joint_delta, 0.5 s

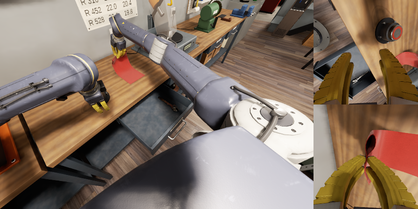R joints 80 19 -62 36 -141 86 66, 899 -292 1026, 40 8 -91, -90 -18 -41, 1. L joints 81 13 -78 120 113 -133 52, 508 -34 1063, 38 -4 -93, 92 -9 38, 67. Camera 80 -44 1477, 49 -36 -79, -59 -81 0

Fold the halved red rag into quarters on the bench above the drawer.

R475546500604489507552499 L501499499500500500501499
